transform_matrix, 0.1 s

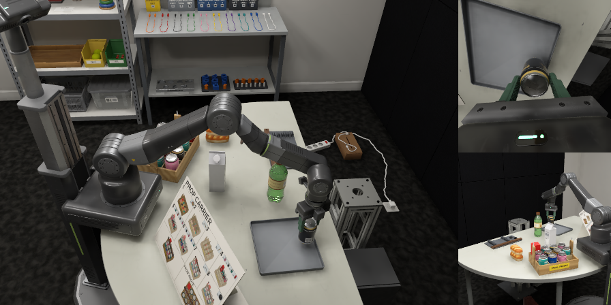R 760 18 115, 0 0 -100, 78 62 0, 57. Base. Camera 649 -879 1184, -15 74 -65, 98 22 2
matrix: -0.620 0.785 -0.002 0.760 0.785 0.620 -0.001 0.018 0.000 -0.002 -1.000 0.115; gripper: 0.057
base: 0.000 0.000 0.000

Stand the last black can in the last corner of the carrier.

matrix: -0.620 0.785 -0.001 0.752 0.785 0.620 -0.001 0.021 0.000 -0.001 -1.000 0.165; gripper: 0.048
